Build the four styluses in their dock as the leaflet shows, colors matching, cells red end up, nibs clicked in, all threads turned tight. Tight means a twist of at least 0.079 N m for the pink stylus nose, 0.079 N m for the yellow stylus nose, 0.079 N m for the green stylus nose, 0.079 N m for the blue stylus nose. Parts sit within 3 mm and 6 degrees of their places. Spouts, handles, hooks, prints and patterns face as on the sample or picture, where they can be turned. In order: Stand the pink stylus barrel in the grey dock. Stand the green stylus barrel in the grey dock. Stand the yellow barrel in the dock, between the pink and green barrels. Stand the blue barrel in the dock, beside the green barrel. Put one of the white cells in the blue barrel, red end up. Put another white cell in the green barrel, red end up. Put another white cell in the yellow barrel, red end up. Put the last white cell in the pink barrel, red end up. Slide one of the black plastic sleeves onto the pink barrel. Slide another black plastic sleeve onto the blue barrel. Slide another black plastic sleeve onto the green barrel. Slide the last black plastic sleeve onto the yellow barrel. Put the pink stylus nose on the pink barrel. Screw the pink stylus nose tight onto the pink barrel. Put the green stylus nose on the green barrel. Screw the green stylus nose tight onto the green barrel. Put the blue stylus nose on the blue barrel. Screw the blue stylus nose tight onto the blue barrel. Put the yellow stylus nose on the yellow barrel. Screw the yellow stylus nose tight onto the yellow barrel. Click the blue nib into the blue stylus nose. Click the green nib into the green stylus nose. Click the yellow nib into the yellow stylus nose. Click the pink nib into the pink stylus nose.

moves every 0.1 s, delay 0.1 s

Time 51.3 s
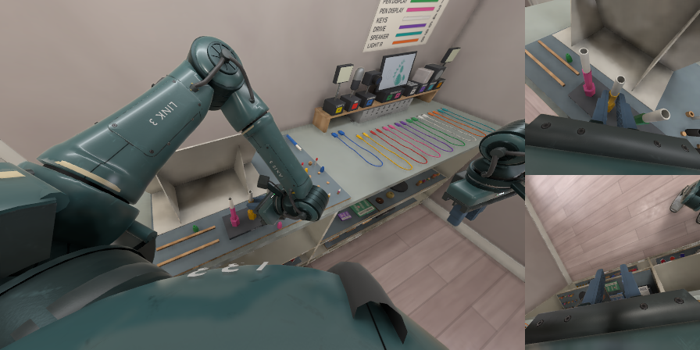C546 R620595304528595490406525476028e623518241 L491613327437564544557500582015e479524328 E525546

hold
L500501500500500500513
hold
hold
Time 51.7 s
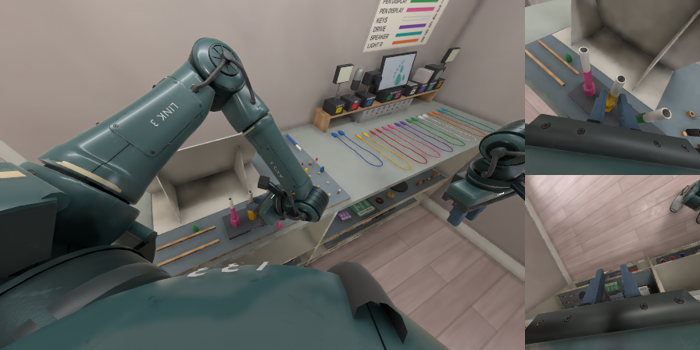C547 R620595304528595490406525476028e623518241 L491613327437564544557500582025e480524328 E525546

hold
L503495497499500499500
L508487492498500498500
L514477487497502496500
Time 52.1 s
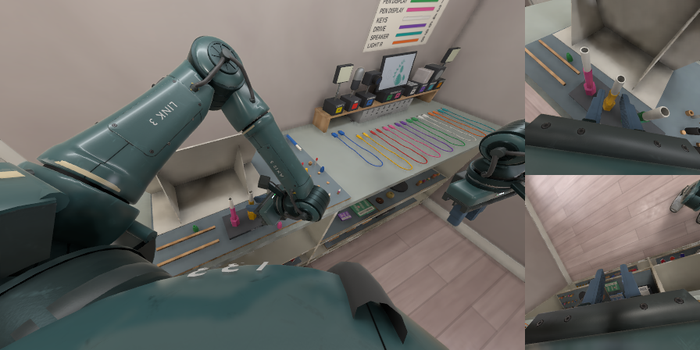C547 R620595304528595490406525476028e623518241 L492612326437565543557501582028e479524328 E525546

L519466482496503493500
L519458483495505491500
L516454490494506490500
L509456504493506488500
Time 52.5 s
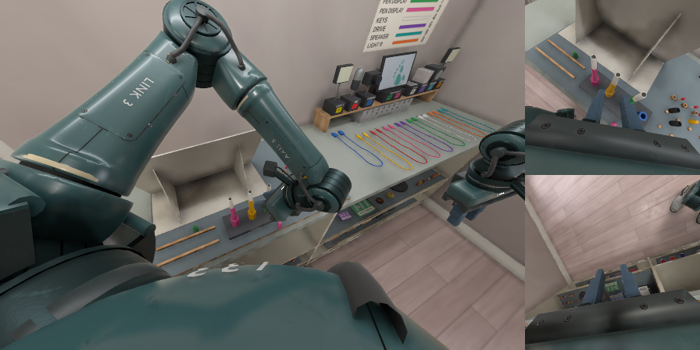C546 R620595304528595490406525476028e623518241 L499596320448574543562499578028e476514326 E525546

L501460521493506487500
L494465533494505488500
L490468538495504490500e443488497
L487469539496503492500
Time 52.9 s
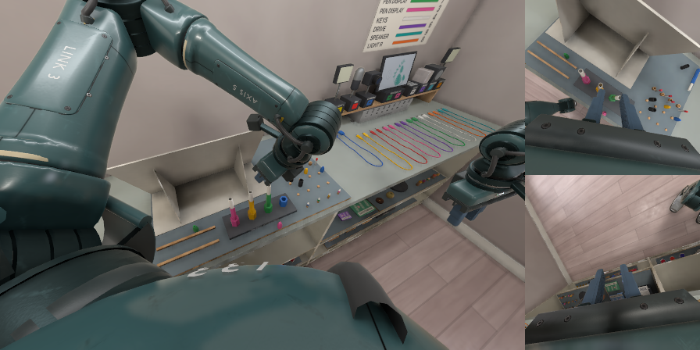C547 R620595304528595490406525476028e623518241 L499580329466586538568495573028e454503327 E525546

L483470538496503495500
L480472538496503496500
L477475538496502497500
L474480539496502497500
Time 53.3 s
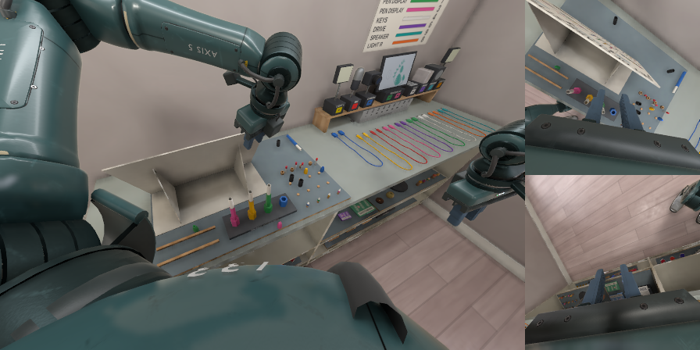C547 R620595304528595490406525476028e623518241 L491567346475591533570493571028e433502324 E525546

L471486540496502497500
L469495540496502498500
L467505540496502498500e480511496
L468515537497502498500
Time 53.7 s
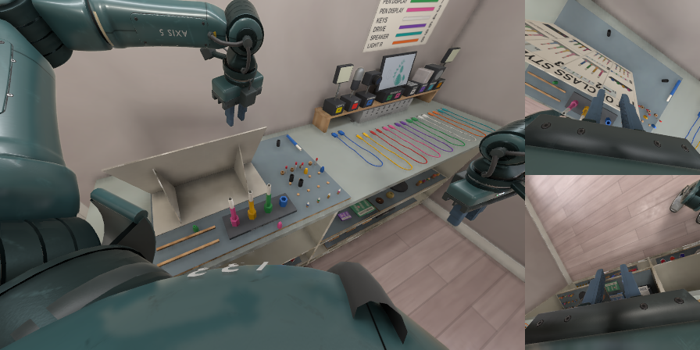C546 R620595304528595490406525476028e623518241 L478563363480594527572495569028e420507322 E525546

L470523533497501499500
L471531530497501499500
L472536528498501499500
L473539524498501499500
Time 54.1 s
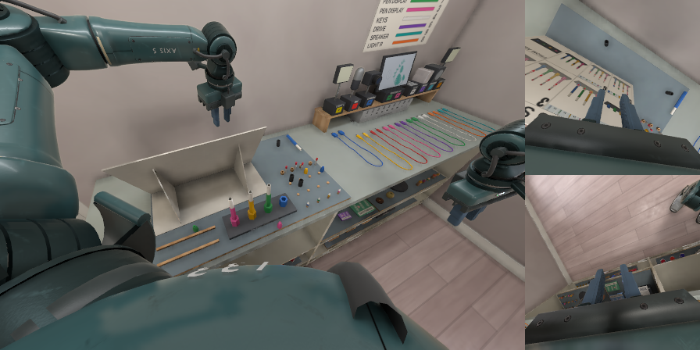C547 R620595304528595490406525476028e623518241 L465573377483596523573497568028e414513321 E525546

L474541522498501500500
L474541520498501500500
L474541520499502500500
L474541519
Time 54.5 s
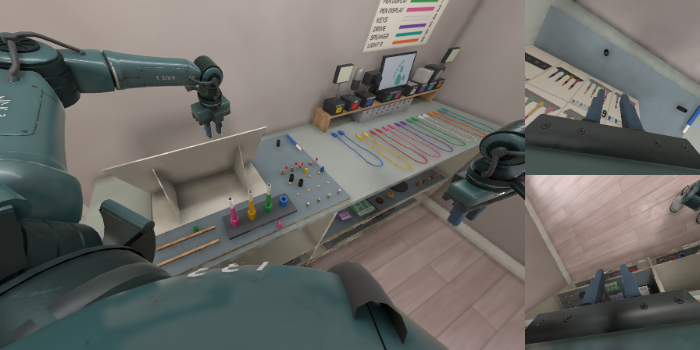C547 R620595304528595490406525476028e623518241 L454591386484597519574499567028e412522323 E525546

L473542519499501500500
L472541518
L471541517
L473537515500501501500
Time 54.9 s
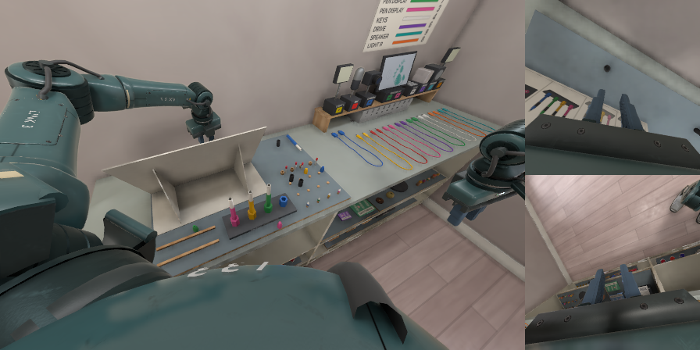C547 R620595304528595490406525476028e623518241 L440612395484597518575500566028e412532325 E525546

L477532512
L484524509
L488517506501501500500
L492510504
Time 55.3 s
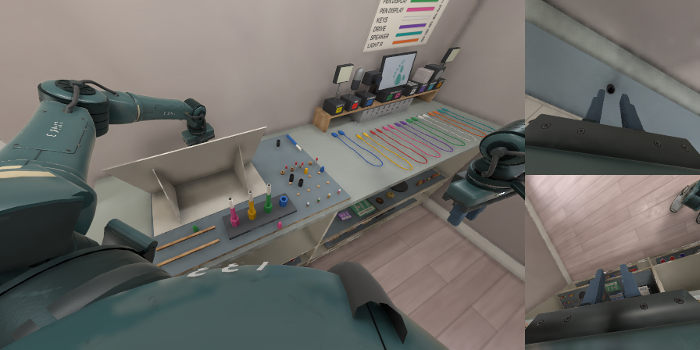C547 R620595304528595490406525476028e623518241 L433622399483597518576501565028e414538326 E525546

hold
L500501500
hold
hold
L500510500
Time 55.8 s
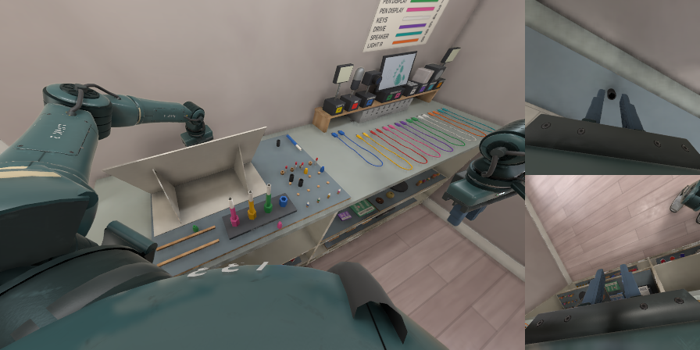C546 R620595304528595490406525476028e623518241 L431624400484597519576500565028e414539326 E525546

L500519500
L500519500
L501511500
L500505500
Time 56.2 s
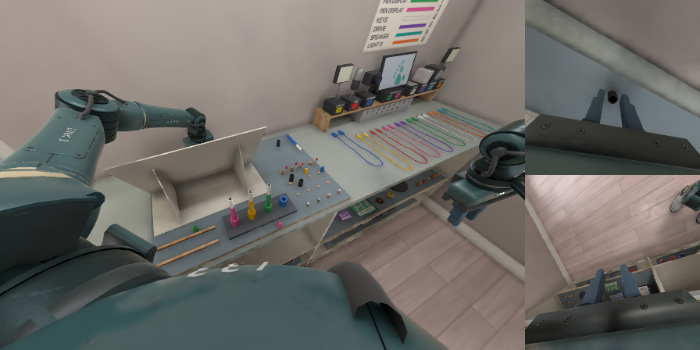C547 R620595304528595490406525476028e623518241 L431630400484597519576501565028e416542327 E525546

hold
hold
L500499500500500501472
hold
